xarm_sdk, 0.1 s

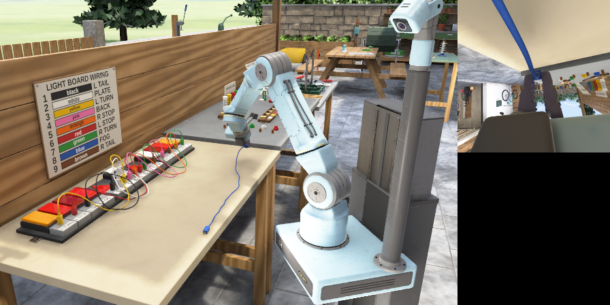R 158 -529 915, -42 -46 -79, 74 -67 -1, 12. Base. Camera 631 1047 1460, -23 -91 -33, -97 24 0
arm.set_servo_cartesian([158.0, -528.6, 914.8, -179.6, 38.2, 48.2])
arm.set_gripper_position(138)
base.move(0.0, 0.0, 0.0)

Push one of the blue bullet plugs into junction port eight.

arm.set_servo_cartesian([200.6, -520.3, 933.4, -179.8, 29.4, 38.7])
arm.set_gripper_position(0)
base.move(-0.1, 0.0, 0.0)
